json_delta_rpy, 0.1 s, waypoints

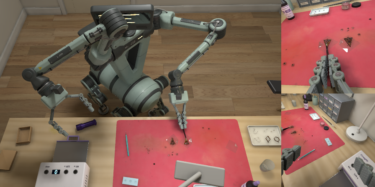R 353 -497 255, 80 10 -59, 8 -100 -6, 116. L 581 -124 23, 68 -47 -56, -57 -82 0, 3. Camera 794 -603 1025, -40 39 -83, 71 71 -2

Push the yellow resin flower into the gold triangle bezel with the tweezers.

{"left": {"position": {"x": -3.5, "y": -3.4, "z": 10.0}, "grip": 0.00}}
